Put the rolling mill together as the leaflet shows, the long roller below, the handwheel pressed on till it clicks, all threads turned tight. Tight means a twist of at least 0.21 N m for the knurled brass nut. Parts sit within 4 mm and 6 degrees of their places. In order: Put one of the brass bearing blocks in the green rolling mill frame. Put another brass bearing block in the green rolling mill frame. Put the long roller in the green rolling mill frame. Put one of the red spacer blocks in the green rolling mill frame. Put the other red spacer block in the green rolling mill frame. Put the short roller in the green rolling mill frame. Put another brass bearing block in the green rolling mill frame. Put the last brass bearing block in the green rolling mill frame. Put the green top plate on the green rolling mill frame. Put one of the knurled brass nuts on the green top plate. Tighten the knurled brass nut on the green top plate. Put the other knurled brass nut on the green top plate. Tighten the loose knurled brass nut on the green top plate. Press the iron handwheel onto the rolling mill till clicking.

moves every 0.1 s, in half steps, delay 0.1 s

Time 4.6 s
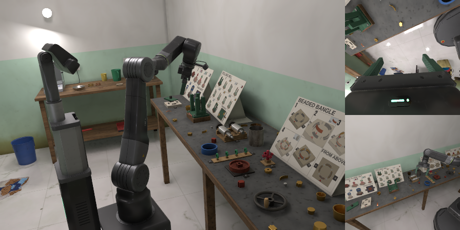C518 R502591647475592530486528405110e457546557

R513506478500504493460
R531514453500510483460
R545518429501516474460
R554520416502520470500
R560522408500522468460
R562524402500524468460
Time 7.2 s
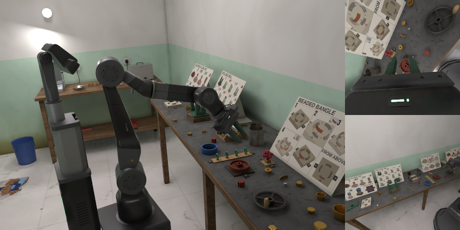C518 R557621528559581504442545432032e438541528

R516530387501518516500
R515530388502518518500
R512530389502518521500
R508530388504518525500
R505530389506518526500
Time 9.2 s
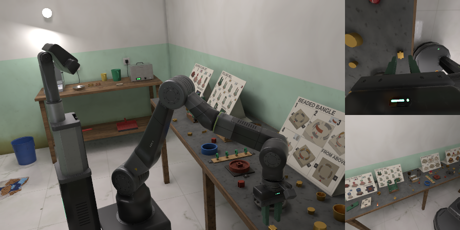C518 R561657453500600500405500468032e494558503

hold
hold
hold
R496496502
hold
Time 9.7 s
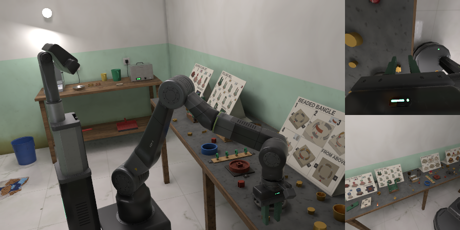C518 R561657454500600500405500467032e493558503

hold
hold
R499470502
R499444502
R499440509
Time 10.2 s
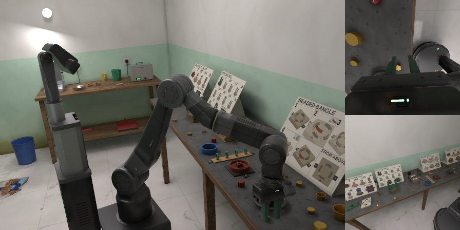C518 R560653454500600500405500467032e492558503

R497458518
R497476535500502500500
R495488548
R494494554500504500500
R495500553
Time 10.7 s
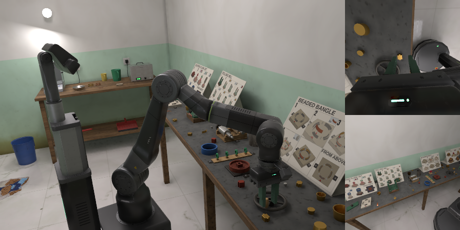C518 R560645463500600500405500469032e487553510

R496520537500502500500
R498540520
R499554509
R498554503
R499534502
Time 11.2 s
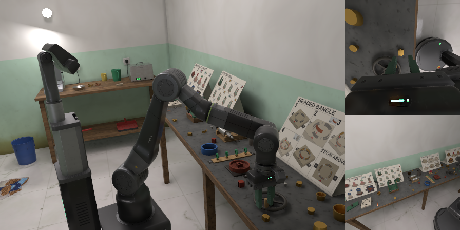C518 R560654468500600500405500470032e488553511

hold
hold
hold
R497498500500456500500
R497498500500414500500
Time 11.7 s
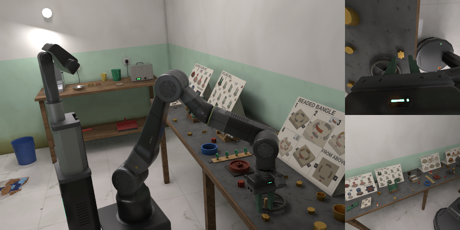C518 R560657469500600500409500459032e490554510

R497498500500396500500
R499498502501394498500
R499498502501394498500
R499498502500394500500
R497498500498394499500
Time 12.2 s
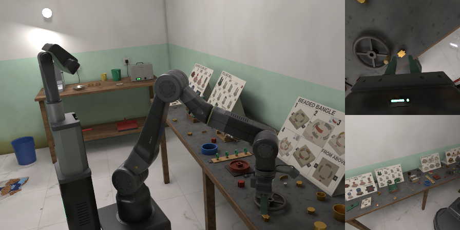C518 R560657469500600500482500402032e490554510

R500502500498400499506
R502512501500436500500
R507522505500476500500
R505524503500496500500
R502522501
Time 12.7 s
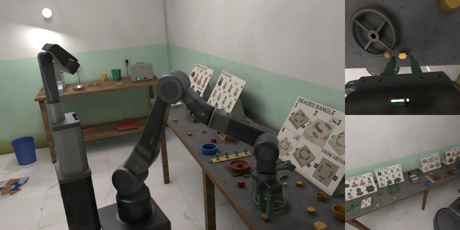C518 R561660469500600500530500405038e491555510

R499520502
R497518500
R497510500
hold
hold
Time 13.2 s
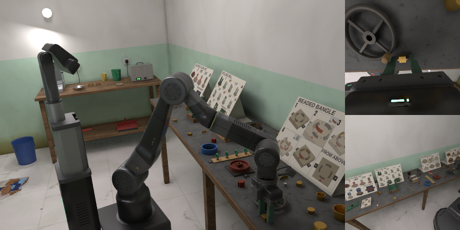C518 R561665469500600500530500405038e494557509

R499498502500500500462
hold
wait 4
R497498500
R491496499
R485496497
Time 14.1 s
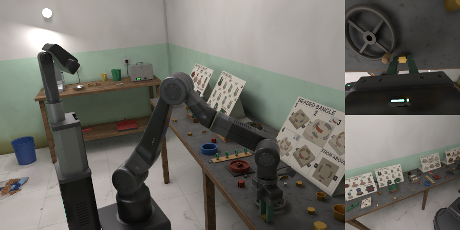C518 R560665469500600500530500405027e493557509

R483498496
R487500498500500500511
hold
hold
R497498500
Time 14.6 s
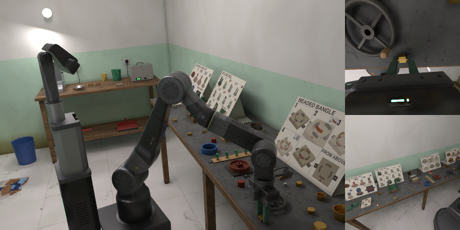C518 R558665468500600500530500405038e492556509

hold
hold
R497496500
R499482502
R499466502
R499460502
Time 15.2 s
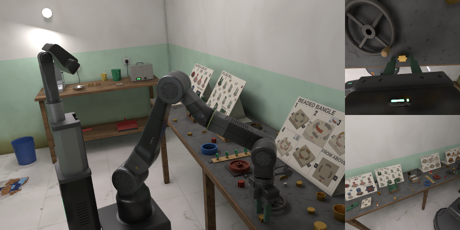C518 R558661468500600500530500405038e491555510

R497462500498506499500
R498476499498542499500
R499490502500582500500
R499500502500602500500
R499500502500606500500
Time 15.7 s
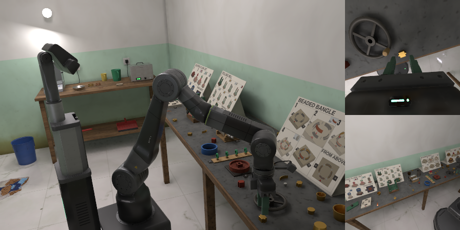C518 R558656468500600500491500400038e488554511

R497498500500608500500
R497498500500608500500
R499498502500606500500
R499498502500598500494
R499498502500562500500
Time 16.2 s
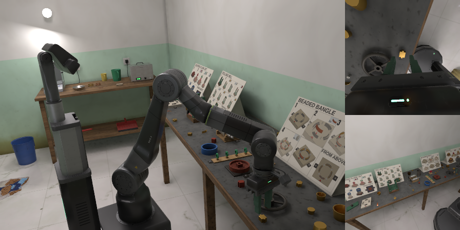C518 R558656468499600500408499460038e489554511

R497498500501524498500
hold
hold
R499498502
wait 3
R499516502
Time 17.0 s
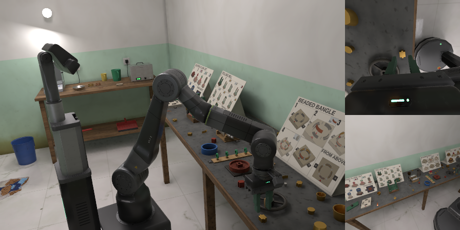C518 R558656468500600500405500470032e488554510

R499532502497500500500
R499534502
R499522502
R497516500
R497514500
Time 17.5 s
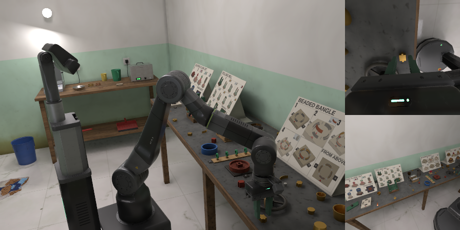C518 R558663468500600499405499470032e491555510

R497508500
R499502502
hold
R499498502500500500468
hold
hold
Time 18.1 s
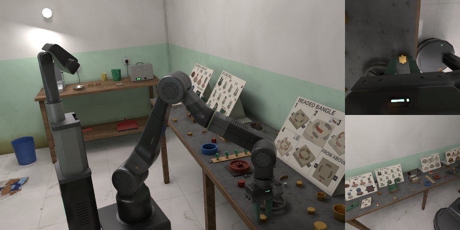C518 R558665468500600499405499470032e492556510

hold
hold
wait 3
R497468500
R497436500500500497500
R500418500495500489500
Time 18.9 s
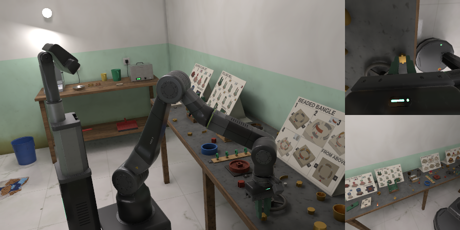C518 R558658468500600499405500470019e489554511

R504420498491500479500
R507436497486500471500
R507456497483500469500
R507470497484500467500
R507478497484500467500
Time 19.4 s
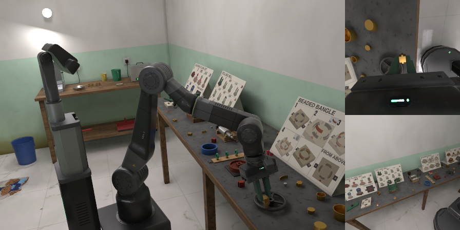C518 R560644467525596487407520468019e474547517

R506482495483500466500
R507486497483500466500
R504486498483500466500
R504488498483500469500
R504490498485500472500
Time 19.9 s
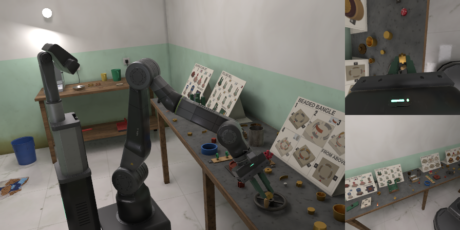C518 R562641466550583474415540464019e465544520

R504494501489500478500
R502496501495500487500
hold
hold
hold
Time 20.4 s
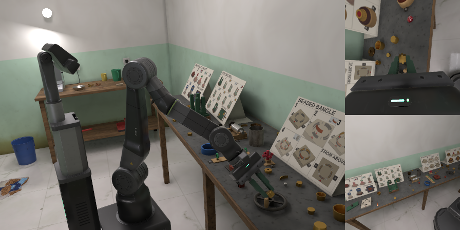C518 R563640466560574469421548462019e462543521

B501502500
B502507498
B504515496
B507523494
B510531492
B512539490
